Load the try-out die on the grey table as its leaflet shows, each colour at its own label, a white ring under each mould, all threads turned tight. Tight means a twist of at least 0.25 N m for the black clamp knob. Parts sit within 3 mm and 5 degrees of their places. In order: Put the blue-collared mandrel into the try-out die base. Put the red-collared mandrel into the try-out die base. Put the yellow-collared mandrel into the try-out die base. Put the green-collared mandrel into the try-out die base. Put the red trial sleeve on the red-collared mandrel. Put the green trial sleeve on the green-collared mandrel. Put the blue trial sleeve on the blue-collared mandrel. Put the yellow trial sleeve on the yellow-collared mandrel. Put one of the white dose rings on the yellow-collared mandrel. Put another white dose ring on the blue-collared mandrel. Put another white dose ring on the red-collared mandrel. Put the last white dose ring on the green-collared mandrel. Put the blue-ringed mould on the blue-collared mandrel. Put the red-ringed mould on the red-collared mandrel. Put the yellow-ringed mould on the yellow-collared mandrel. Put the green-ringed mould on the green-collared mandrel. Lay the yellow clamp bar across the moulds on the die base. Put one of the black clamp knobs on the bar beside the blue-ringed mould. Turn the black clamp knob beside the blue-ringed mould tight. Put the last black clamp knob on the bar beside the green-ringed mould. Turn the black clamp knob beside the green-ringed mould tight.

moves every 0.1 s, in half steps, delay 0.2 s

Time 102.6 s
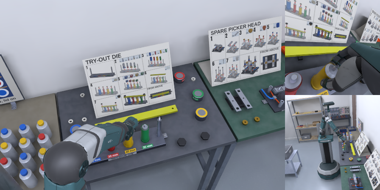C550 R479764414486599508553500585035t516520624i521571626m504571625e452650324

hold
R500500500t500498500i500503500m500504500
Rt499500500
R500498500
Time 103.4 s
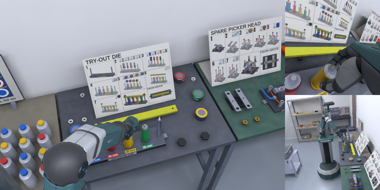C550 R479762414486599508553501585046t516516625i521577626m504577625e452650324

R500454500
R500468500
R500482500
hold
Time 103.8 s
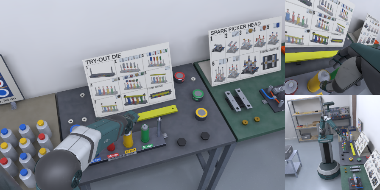C550 R479752414486599508553500585046t516516625i521577626m504577625e450648318

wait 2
Rt500499500i500502500m500499500
Rt499493501i498509501m500491497
Rt499483501i496518501m501474480
Rt500477499i495522499m502469460
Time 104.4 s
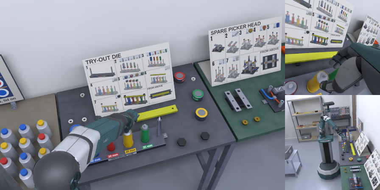C550 R479750414486599508553501585047t515515625i521579626m504577625e449647316

Rt501480498i496518497m502480461
Rt501488497m501493473
hold
Rm500499494
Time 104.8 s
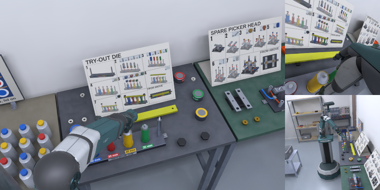C550 R479750414486599508553501585068t515491624i516603625m506545584e449647316

hold
R498500503
R489498514500496500500
R475498529501492498500t499515502i499492502
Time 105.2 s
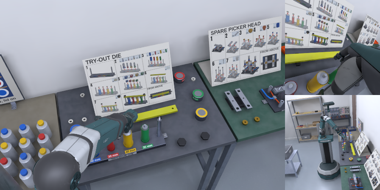C550 R479750414486599508553501585071t516488623i516605624m506544575e449647316

R460498545500486497500t500518498i500489502
R451498553497478495500t500517494i500487501
R452500548495472491500t500513487i500489495
R454500542496470486500t501510485i500491490
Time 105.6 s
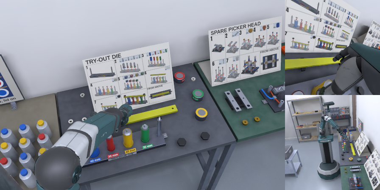C550 R472750421487599506546500589051t515503623i515595626m506544575e449648320

R447498545497468488500t501512489i501489482
R437498550497468488500t500507495i501490487
R429500554497466488500t500505498i501490492
R424502554499466489500t500503499i499500500m500500499
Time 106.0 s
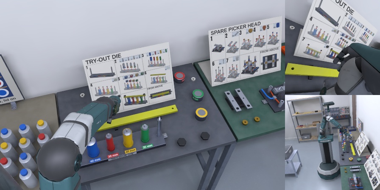C550 R462750431496600501523500597028t517518607i516579611m506544575e448651327

R421504555501468488500t500500499i500501500
R423504556501468488500t500502500i500496500
R424506554501466486500t500499501i500498499
R425510556503468487500t501500500i501497499
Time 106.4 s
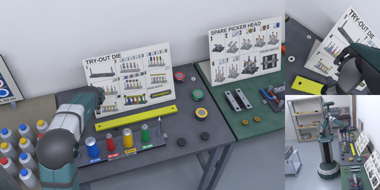C550 R446750443506600500498500600023t516521606i516576608m506544574e444655336

R426516561504470488500t500499500
R428522568504470488500t500502499i500497499
R435528576506472487500t500504499i500495499m500500497
R445534582506474487500t500501500i500499500m501500500
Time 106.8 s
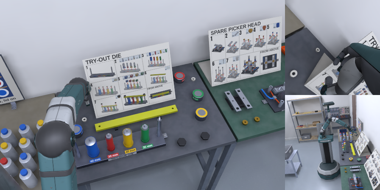C550 R431753456516599504474501596022t517521606i517572607m506544574e439661346

R461542584508476486500t500501500i500499500m500500501
R473550586510476485500t500499501i500501501m500500502
R481558579508480486500i500501501
R484566569507486491500
